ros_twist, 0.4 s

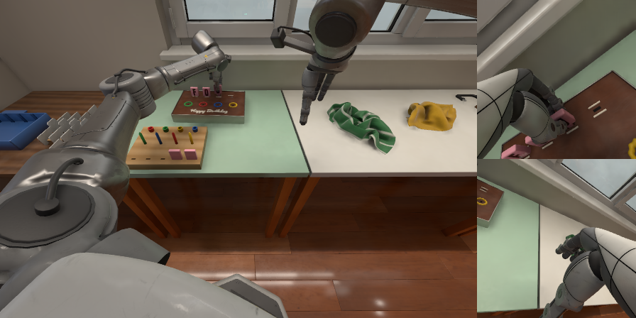R 560 54 247, 0 0 -100, 100 0 0, 104, tips 9 -10 133, 25 112 135, 7 113 135, -11 113 131. L 837 491 87, 0 0 -100, -92 -40 0, 7, tips 16 -37 134, 26 -61 135, 7 -61 135, -11 -47 60. Base. Camera 128 36 485, 60 29 -74, 43 -90 0

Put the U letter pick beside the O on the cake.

right_twist: {linear: {x: 0.000, y: 0.000, z: 0.000}, angular: {x: 0.00, y: 0.00, z: 0.00}}
right_gripper: {position: 0.104}
right_thumb: {thumb_x: 0.000, thumb_y: 0.000, thumb_z: 0.000}
right_index: {index_x: 0.000, index_y: 0.000, index_z: 0.000}
right_middle: {middle_x: 0.000, middle_y: 0.000, middle_z: 0.000}
right_ring: {ring_x: 0.000, ring_y: 0.000, ring_z: 0.000}
left_twist: {linear: {x: 0.000, y: -0.001, z: -0.027}, angular: {x: 0.00, y: 0.00, z: 0.00}}
left_gripper: {position: 0.000}
left_thumb: {thumb_x: -0.002, thumb_y: 0.000, thumb_z: -0.001}
left_index: {index_x: 0.000, index_y: 0.000, index_z: 0.000}
left_middle: {middle_x: 0.000, middle_y: 0.000, middle_z: 0.000}
left_ring: {ring_x: 0.000, ring_y: 0.000, ring_z: 0.000}
cmd_vel: {linear: {x: 0.000, y: 0.000}, angular: {z: 0.000}}
